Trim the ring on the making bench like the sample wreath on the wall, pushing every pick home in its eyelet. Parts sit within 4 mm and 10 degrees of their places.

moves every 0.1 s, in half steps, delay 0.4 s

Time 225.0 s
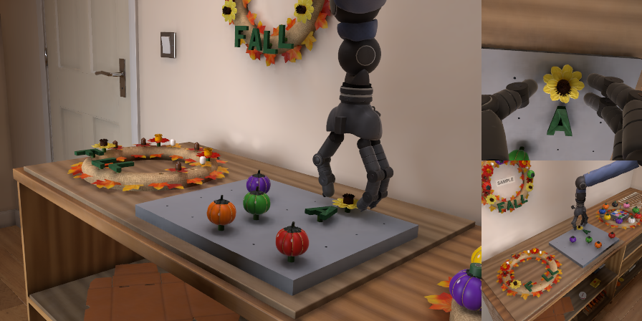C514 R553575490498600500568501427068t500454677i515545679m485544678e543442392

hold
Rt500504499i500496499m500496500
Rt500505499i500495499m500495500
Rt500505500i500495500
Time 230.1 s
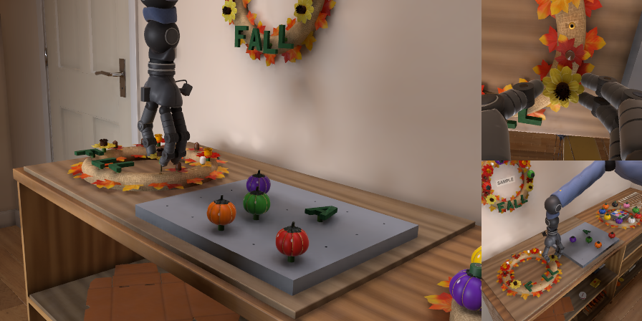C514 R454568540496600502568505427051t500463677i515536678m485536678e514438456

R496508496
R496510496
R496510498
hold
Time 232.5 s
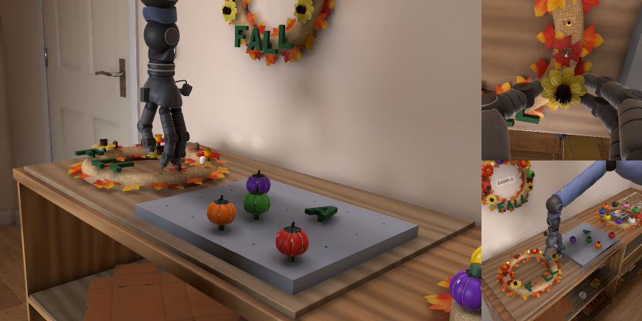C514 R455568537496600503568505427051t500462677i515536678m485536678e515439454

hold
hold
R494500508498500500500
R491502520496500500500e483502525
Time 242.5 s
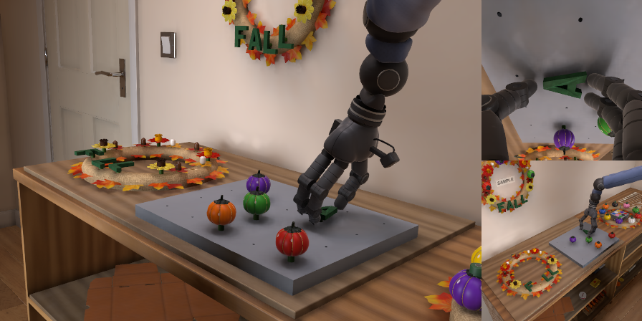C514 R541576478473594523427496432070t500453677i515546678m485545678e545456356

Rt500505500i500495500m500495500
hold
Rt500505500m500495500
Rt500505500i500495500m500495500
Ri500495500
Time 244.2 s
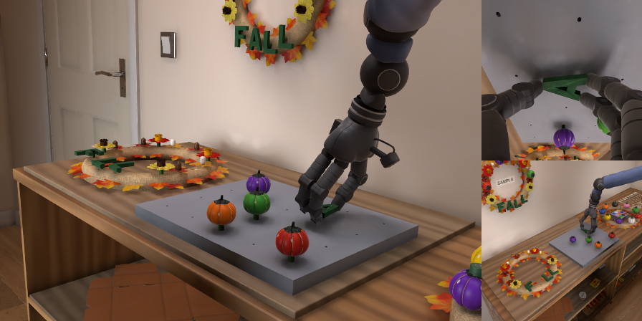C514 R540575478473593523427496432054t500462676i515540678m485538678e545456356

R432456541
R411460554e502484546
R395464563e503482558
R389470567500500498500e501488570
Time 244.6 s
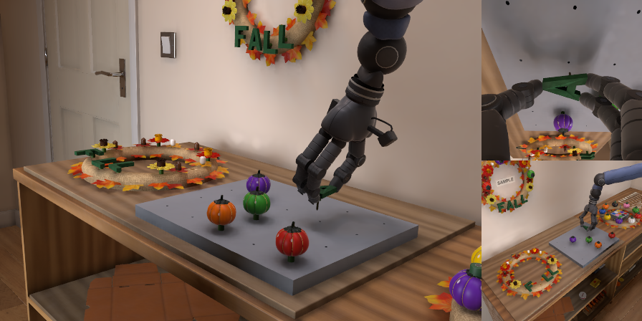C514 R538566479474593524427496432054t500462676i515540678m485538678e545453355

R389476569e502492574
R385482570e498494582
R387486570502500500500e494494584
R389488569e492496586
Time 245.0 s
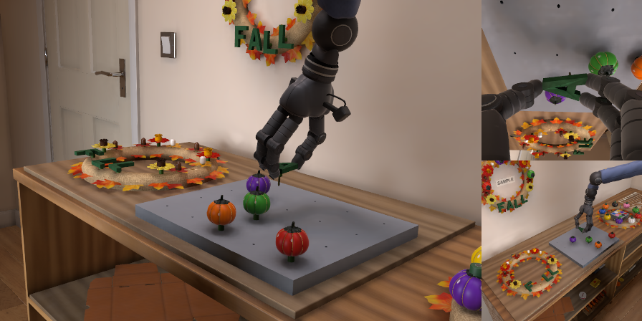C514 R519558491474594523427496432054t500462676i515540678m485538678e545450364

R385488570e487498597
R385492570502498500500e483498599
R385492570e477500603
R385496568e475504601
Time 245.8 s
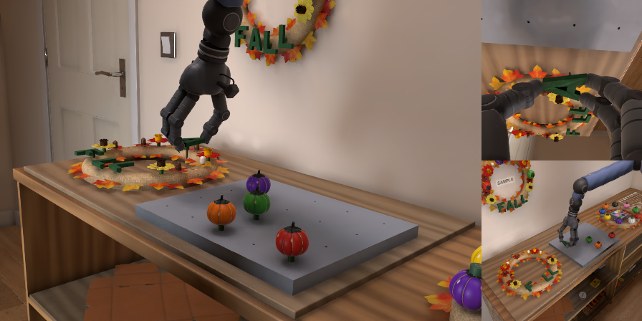C514 R471554522475594524427498432054t500462676i515540678m485538678e541446404

R387506570502500500500e443510607
R389508567
R391514563
R403516559502500498500
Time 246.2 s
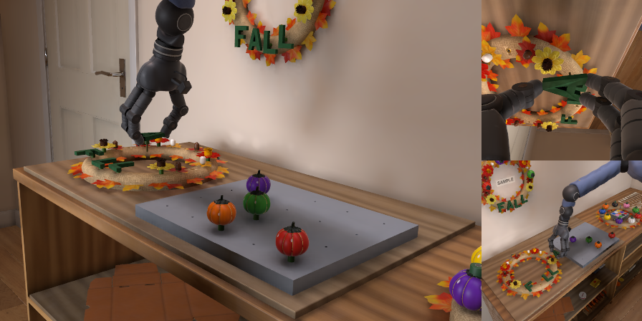C514 R447555536476594524427499432054t500462676i515540678m485538678e532446429

R418522550e445516573
R438526537
R459526522
R478520509
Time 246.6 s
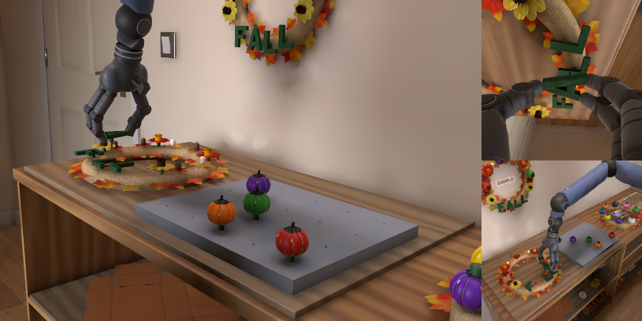C514 R424558551476594524427499432054t500462676i515540678m485538678e519448451

R492508502
hold
hold
hold
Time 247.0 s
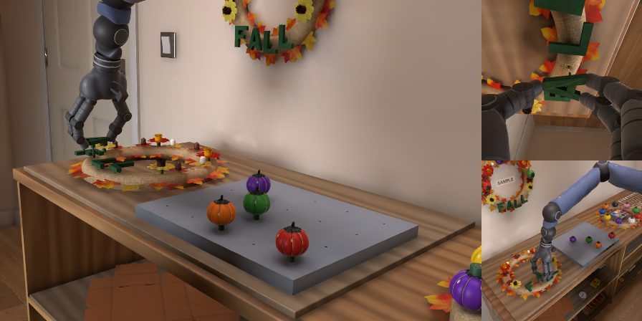C514 R413564558477594524427500432054t500462676i515540678m485538678e508452464

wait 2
R498498496
hold
R498498498
hold
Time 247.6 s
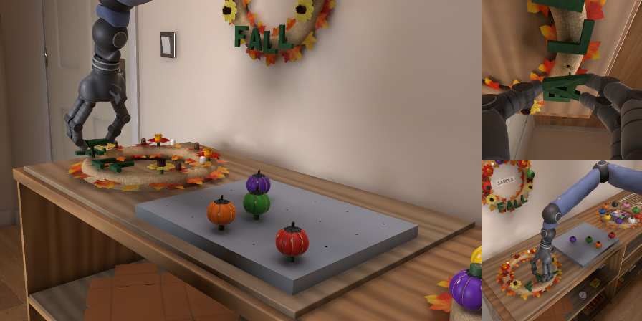C514 R412564558477594525427500432054t500462676i515540678m485538678e508453465

hold
R498506502500494500500
R500512504498488500500
R500514504496488500500
R498508504498492498500
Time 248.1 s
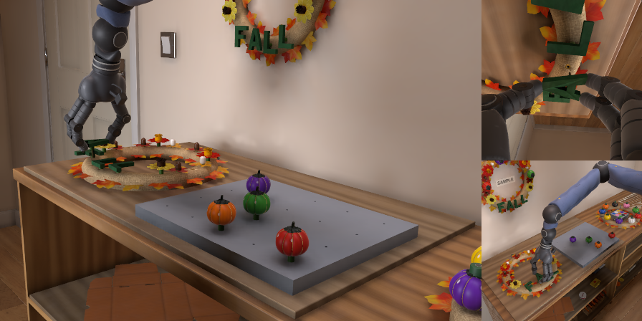C514 R413564558477594525427500432054t500462676i515540678m485538678e508453465

R496508502
R496508502
R496510502
R494510502
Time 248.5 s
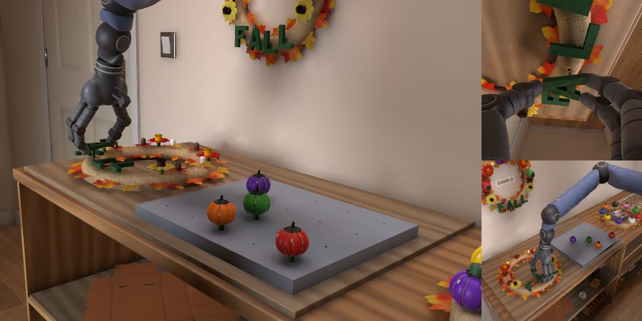C514 R413567559475594522431498427054t500462676i515540678m485538678e507454466

R494510500
R496510500
hold
hold
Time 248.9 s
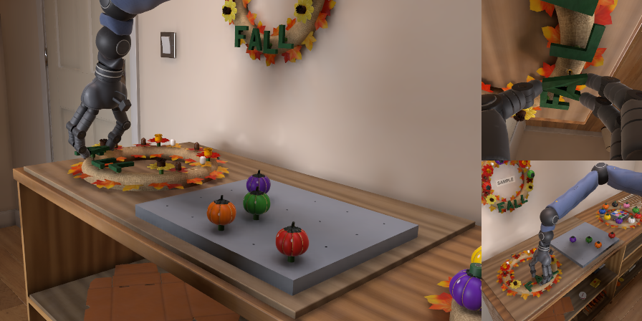C514 R412569559475595521433499426054t500462676i515540678m485538678e506455467

R496498498
hold
hold
hold
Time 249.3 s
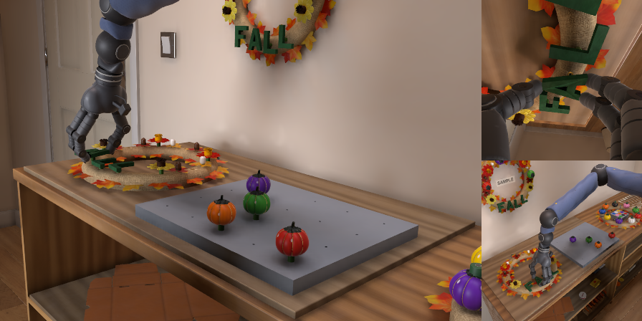C514 R412571559475595521433499426054t500462676i515540678m485538678e506457467

R498506498502500504500
R500512498504500506500
R502510498
hold
R496498500
hold
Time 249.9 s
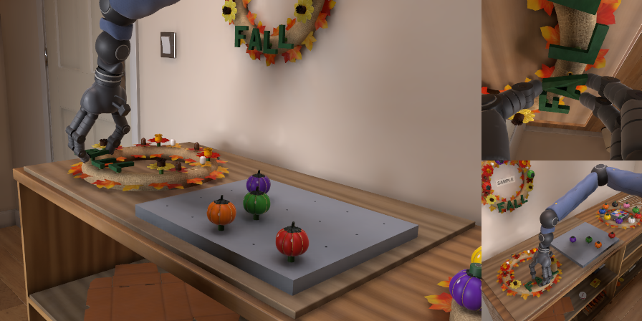C514 R412572559474594522433499426054t500462676i515540678m485538678e507457467

hold
hold
Rt500502500i500498500m500498500
Rt500499500i500499500m500499500
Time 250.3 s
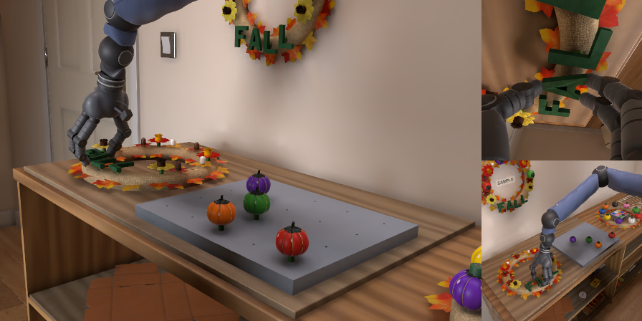C514 R412574559473593523433499426054t500462676i515540678m485538678e508459465

Rt500498500i500502500m500502500
Rt500497500i500503500m500503500
Rt500497500i500505500m500504500
Rt500495500m500505500
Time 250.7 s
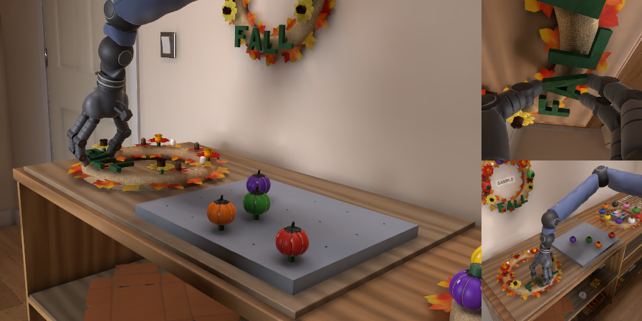C514 R412574559473593523433499426054t500462676i515540678m485538678e508459465

Ri500502500
Rt500497500m500503500
Rt500498500
hold
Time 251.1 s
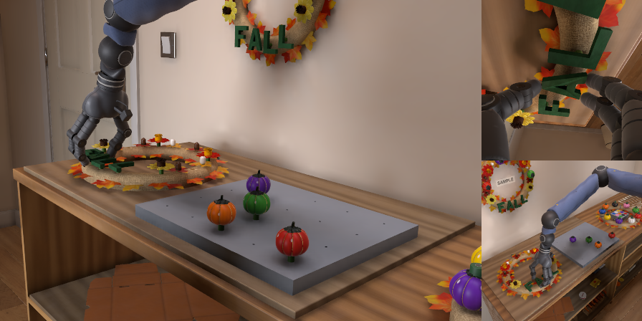C514 R412574559473593523433499426060t500459676i515543678m485540678e508459465

R498490498
R496478498e502484500
R496468500
R496466500
R500478506
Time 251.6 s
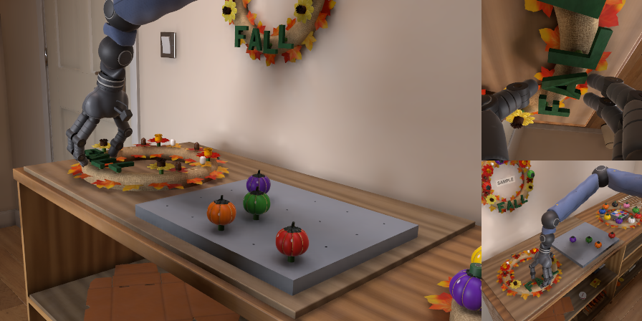C514 R412574559473593523433499426067t500454676i515545678m485544678e508459465

R507488524
R512496535
R512500535
R509506524500500500500
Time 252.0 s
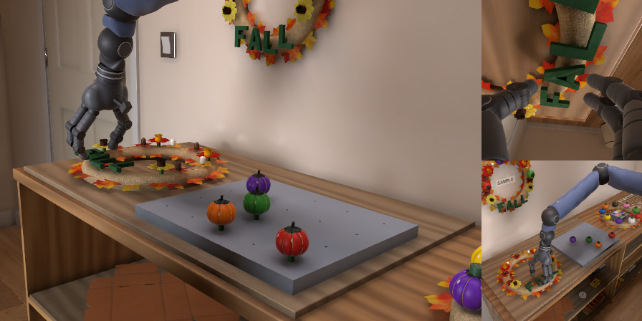C514 R412568559473593523433499426068t500454676i515545678m485544678e508455465

R502514510
R498518502
R496520498
R496522500
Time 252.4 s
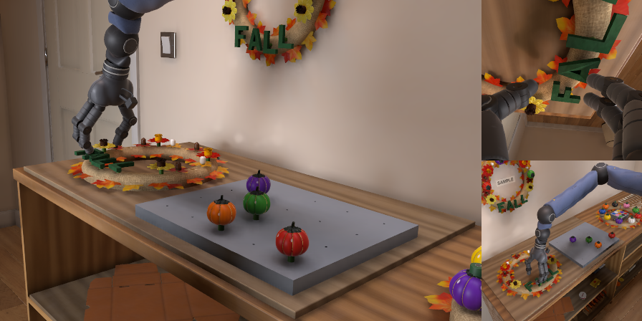C514 R415567566473594523433498426068t500454676i515545678m485544678e506455467

R496526500
R496528500i500501503
hold
Ri500501504
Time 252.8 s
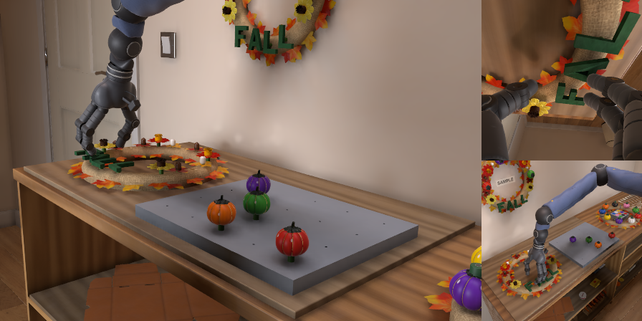C514 R415569567472593522433497426067t500454676i515544677m485544678e505457468

Ri500501505
hold
R498516500t500505500i500496503m500495500
R498504498i500496502
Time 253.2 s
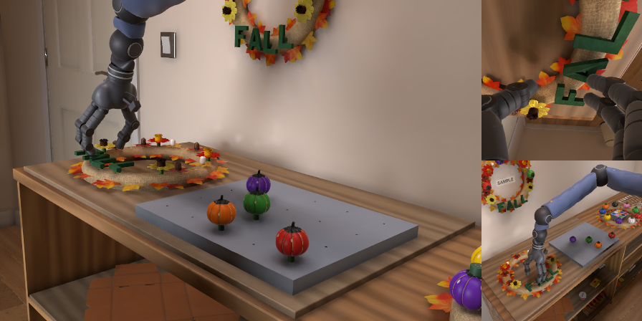C514 R415570567471594520433495426067t500454676i515544675m485544678e505457469

R498490498t500505500m500495500
R498478498t500503500m500497500e508482492
R502462492i500495500
R511450481504498498500t500504500i500498500m500497500
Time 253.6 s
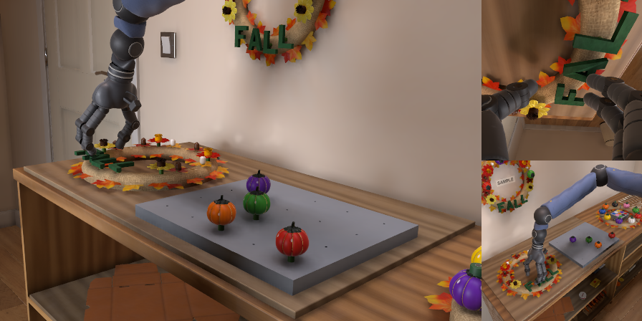C514 R415569567471594519433494426066t500455676i515544677m485544678e505457469

R530446462502494498500t500501500i500498500m500499500
R557450441500490500500
R578458422498486500500e562468419
R590466412498484498500
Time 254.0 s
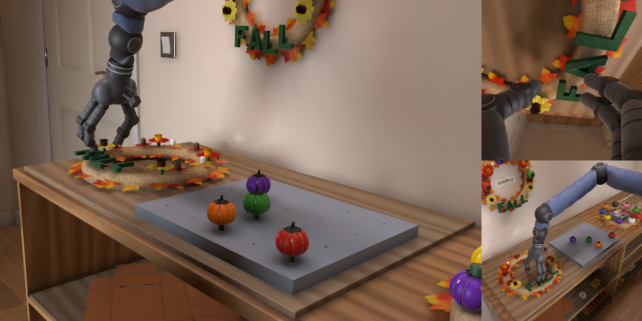C514 R416566567472594522433498426057t500460676i515540678m485539678e506454467

R594474407498482498500
R597480403498482498500e563484395
R597486403498480498500e557484393
R597490401498478498500e551486391
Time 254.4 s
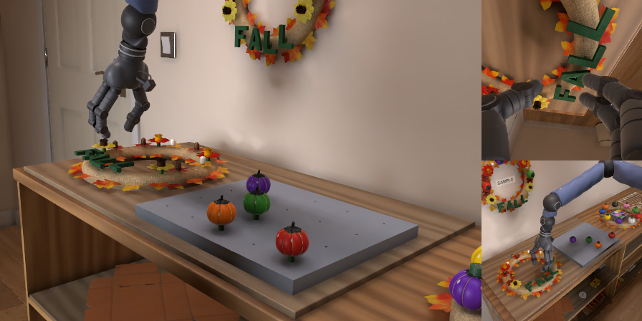C514 R427555555472594521438499422054t500461677i515538678m485538678e517446454

R597494401498478500500e547492388
R599494403498480500500
R599500401496480498500
R599504401496478498500
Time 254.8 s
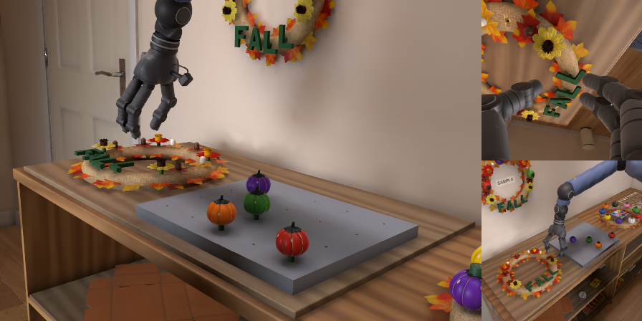C514 R448551535471594518449500414054t500461677i515538678m485538678e530442431

R597508401498478500500e523498397
R597512403498480500500
R597516405498482500500
R594522407498484500500
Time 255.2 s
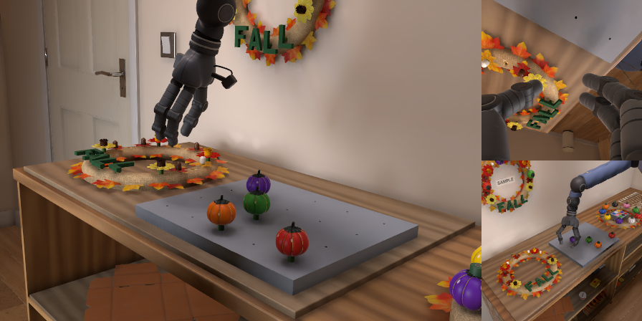C514 R470551514469594513462500407054t500461677i515538678m485538678e539440407

R584528414498486500500e508512422
R569534429498488498500
R550536450500492498500
R529536471500494498500
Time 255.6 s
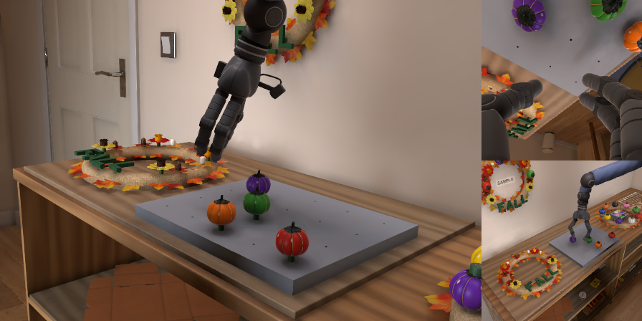C514 R491553494467594508476500403054t500461677i515538678m485538678e544441384

R515528485
hold
R498500498
hold
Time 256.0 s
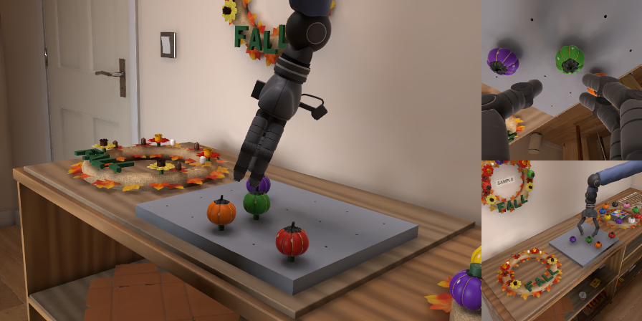C514 R506561479466594506485500401054t500461677i515538678m485538678e545444370

hold
R498510498498500500500
R498524498
R496532498
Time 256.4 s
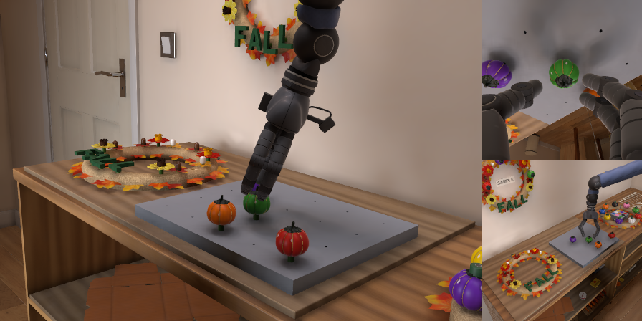C514 R509565477466594505486500401054t500461677i515538678m485538678e545446369

R496528498500500498500
R498520498
R498512500
hold
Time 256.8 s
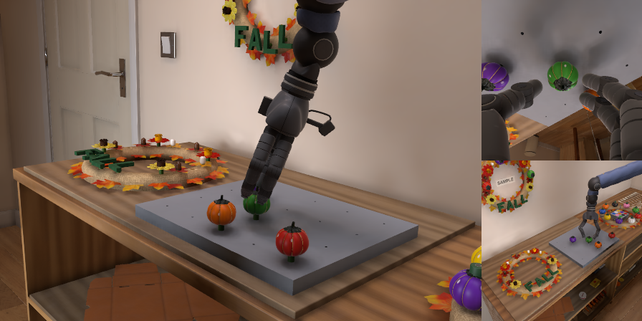C514 R509567476466594504486499401054t500461677i515538678m485538678e545447370

hold
hold
Rt500505500i500495500m500495500
hold
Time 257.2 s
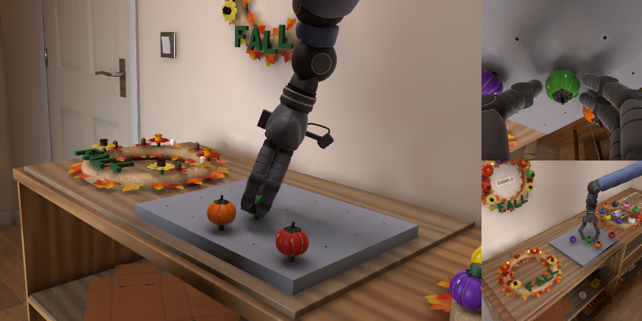C514 R509573476467594504486499401054t500461677i515538678m485538678e545449372

Rt500505500i500495500m500495500
Rt500505500i500495500m500495500
Rt500505500i500495500m500495500
Rt500501500i500499500m500499500
Rt500504499i500497499m500498499
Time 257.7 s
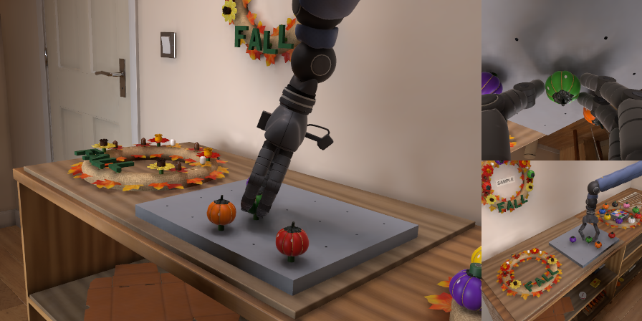C514 R509573476467594504486499401046t500465677i515534678m485534678e545449372

Rm500498499
Rt500506498i500495499m500496499
hold
R498492498t500505499
R498482498e498488502
R496468500e498486500
R496458500e498488496
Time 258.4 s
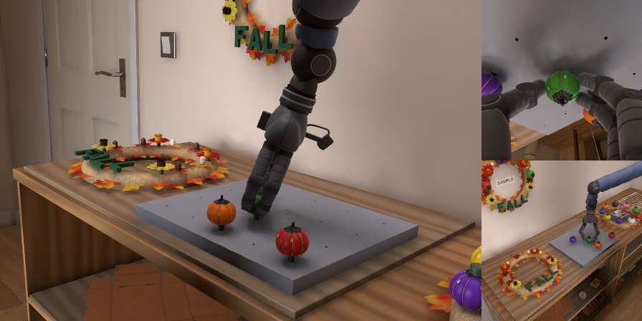C514 R509573476467594504486499401041t500467676i515532678m485531678e545449372

R492456506
R487452519
R476452543
R463458572498498500500
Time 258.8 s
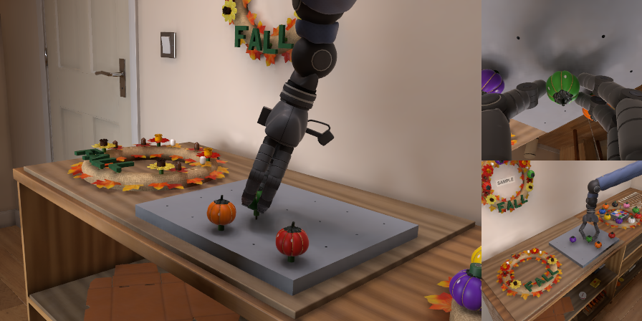C514 R509570476467594504486499401040t500468676i515531678m485530678e545447371

R451464599e491480601
R444472615500498500500e484482617
R440480619502498500500e478486619
R440486617502498500500
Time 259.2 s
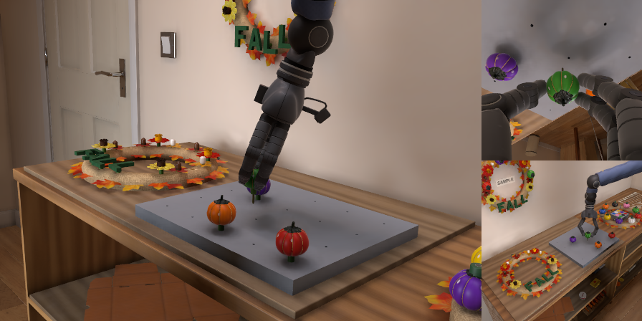C514 R506560481467594504486500401039t500469676i515531678m485530678e545444374

R440490619502498500500
R442496617502498500500
R440500619502498500500e458506616
R442508617502498500500e452508615
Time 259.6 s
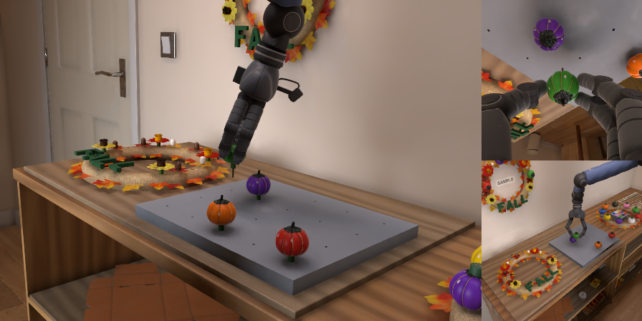C514 R496555504466594503488499401038t500469676i515531678m485530678e541439398

R449512605e453514600
R454518588e456520586
R465522566
R478526541504498498500
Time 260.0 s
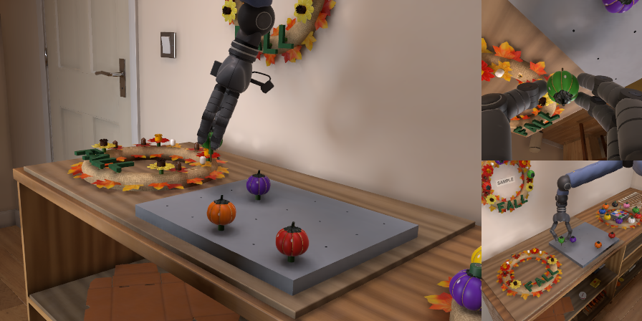C514 R483555530466594502490499401038t500469676i515530678m485529678e533439424

R489520519
R496508504502500500500
R498500500
hold
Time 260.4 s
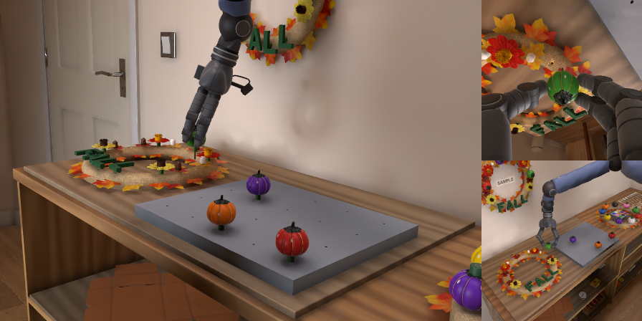C514 R473559549466594502491498400038t500469676i515530678m485529678e523442444

hold
R498502504
R498510508498500498500
R496510508
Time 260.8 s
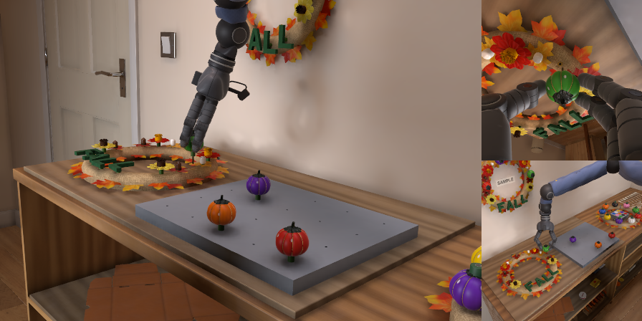C514 R472562552466594503492500400040t500468676i515531678m485530678e522444446

R496506504
R494506498
R494508496
R494510498
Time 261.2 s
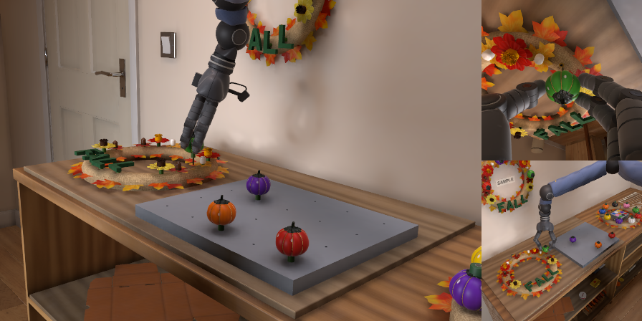C514 R472564553466594502492499400041t500468677i515532678m485530678e521445448

R496510498
hold
R498500500
hold
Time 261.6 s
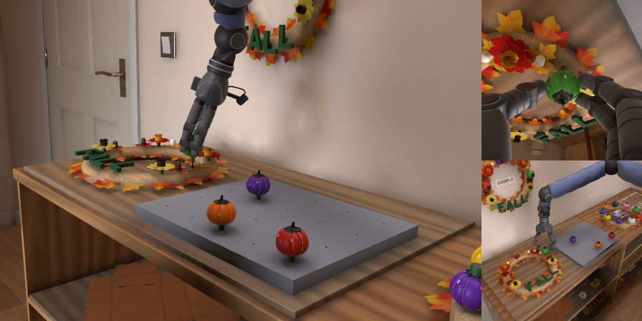C514 R472566553466594502492499400041t500467677i515532678m485530678e520446449

hold
R496504498
R496510498
R498508498
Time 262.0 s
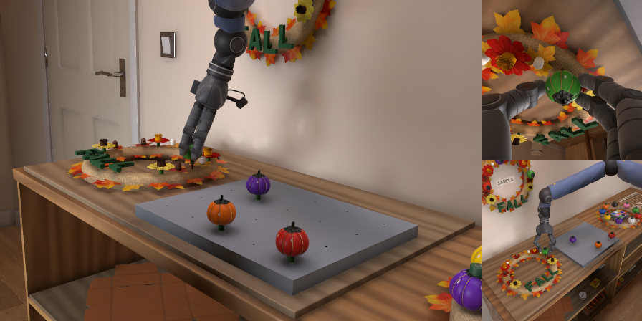C514 R472568554466594502492499400041t500467677i515532678m485530678e520447449

hold
hold
hold
Rt500503500i500497500m500498500
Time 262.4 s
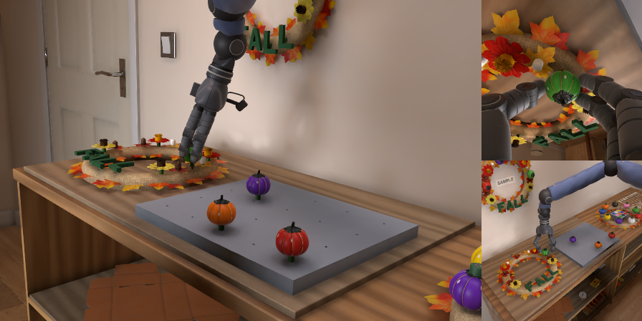C514 R471569553466594502492499400041t500467677i515532678m485530678e520448450

Rt500501500i500499500m500499500
Rt500499500i500502500m500502500
Rt500497500i500503500m500503500
Rt500496500i500504500m500504500
Rt500496500i500504500m500504500
Ri500502500m500504500
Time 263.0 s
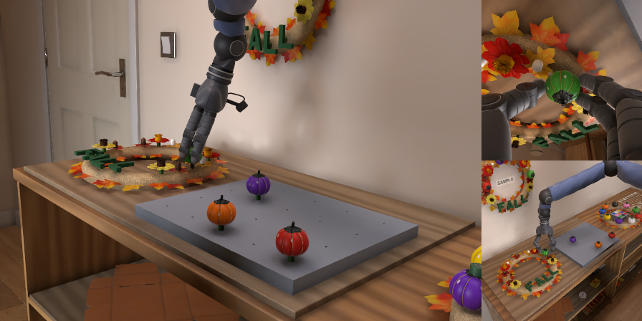C514 R472569553466594502492499400042t500467677i515532678m485530678e520448449

hold
hold
hold
R496488500
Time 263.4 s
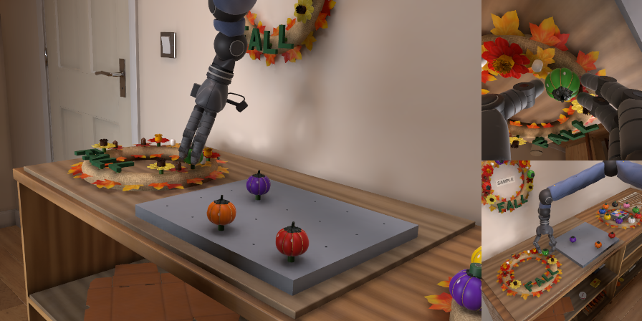C514 R472569553466594502492499400051t500462677i515537679m485535678e520448449

R496474500
R498464498
R498464498
R496472498
R496486500
hold
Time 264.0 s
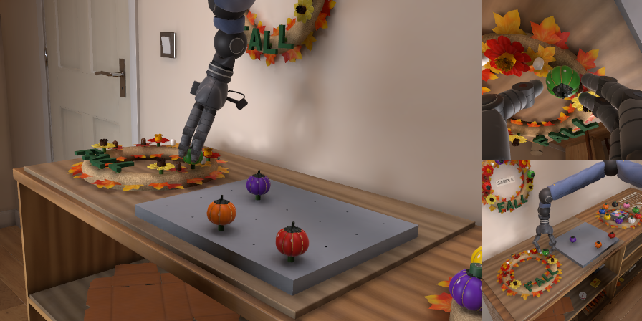C514 R472567554466594502492499400052t500462677i515537679m485537678e520447449

hold
hold
R506496500t500509500i500491500m500491500
R516496501t500513500i500487500m500488500
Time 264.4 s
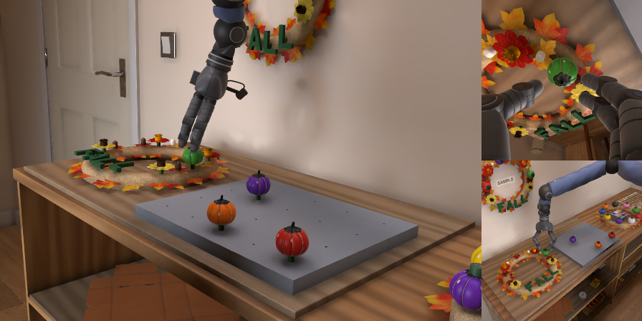C514 R471562553466594502492499400052t500462677i515537679m485537678e520444448

R518498501t500513500i500487500m500488500
R514502501t500513500i500487500m500487500
R508510502t500504499i500496499m500497499
R500516500t500512496i500490497m500490497
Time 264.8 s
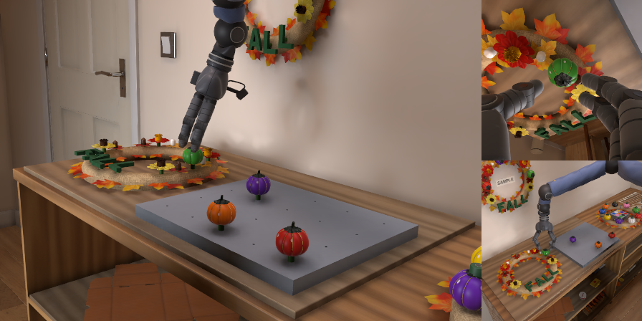C514 R472562554466594502492499400050t500463677i515536679m485535678e520444448

R496516498t500503499i500497499m500498499
R496512498t500510497i500492498m500492498
R496514500t500515494i500487496m500487496
R496516500t500518492i500485494m500485495
